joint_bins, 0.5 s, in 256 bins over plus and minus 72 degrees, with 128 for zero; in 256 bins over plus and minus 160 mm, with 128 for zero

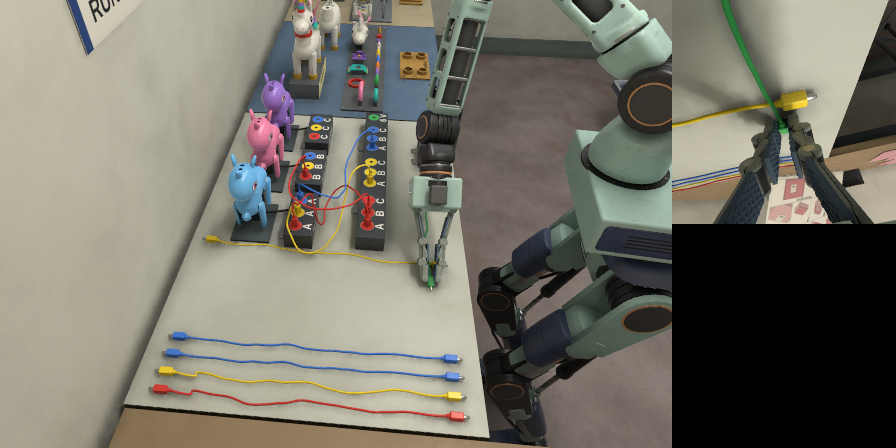R joints 30 53 25 128 54 28 18, 347 163 23, -9 70 -71, -99 -13 0, 11. Torso joints 382. Base. Camera 419 800 749, 13 -70 -70, -98 -19 1

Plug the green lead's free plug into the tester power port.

125 108 123 133 123 136 141 0 128 128 128 128
